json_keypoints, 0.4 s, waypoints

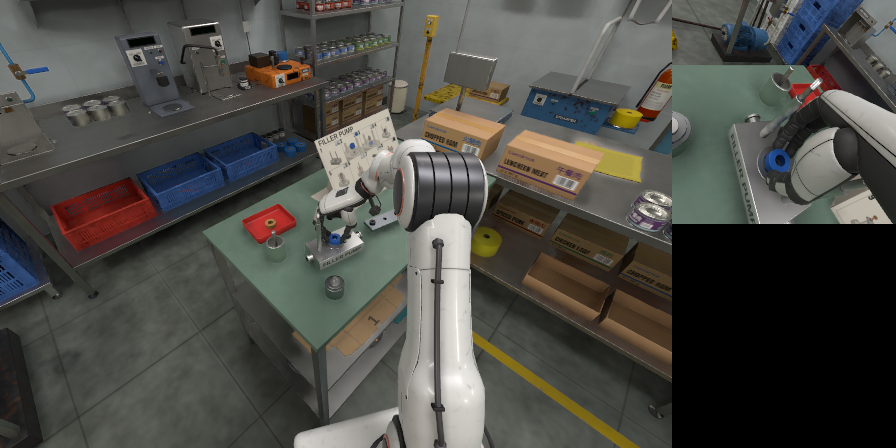R 689 -8 71, 0 2 -100, 42 91 2, 31, tips 22 38 177, 33 91 178, 8 90 177, -15 61 79, -31 59 73. Base. Head -13 42. Camera 24 138 743, 72 -16 -67, -22 -98 0
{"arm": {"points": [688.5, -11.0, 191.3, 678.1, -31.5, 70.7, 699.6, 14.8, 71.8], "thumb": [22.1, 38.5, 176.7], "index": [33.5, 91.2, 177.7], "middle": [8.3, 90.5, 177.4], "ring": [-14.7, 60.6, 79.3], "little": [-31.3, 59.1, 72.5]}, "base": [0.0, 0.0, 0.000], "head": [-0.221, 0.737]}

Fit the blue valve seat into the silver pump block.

{"arm": {"points": [689.0, -11.1, 184.7, 681.7, -24.9, 64.3, 697.1, 8.0, 65.1], "thumb": [23.4, 59.1, 171.7], "index": [32.1, 82.4, 175.1], "middle": [8.1, 80.0, 173.0], "ring": [-14.2, 60.4, 79.3], "little": [-30.2, 59.0, 73.2]}, "base": [-0.1, 0.0, 0.000], "head": [-0.223, 0.736]}
